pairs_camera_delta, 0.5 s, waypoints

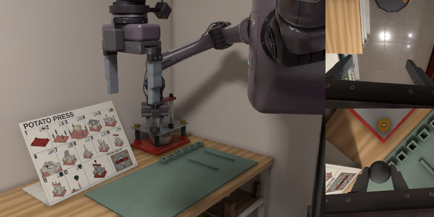R -34 88 1449, -2 89 46, 100 -3 10, 41. L -56 -31 626, 1 97 26, 68 18 -71, 110. Base. Camera 615, -1 -97 -26

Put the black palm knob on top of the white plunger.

R: position x=+17 y=-168 z=+84 rotation rx=-0.1 ry=-28.2 rz=-7.3 grip=-10 | L: position x=+0 y=+0 z=+0 | base forward=+0 left=+0 turn_left=+0.0
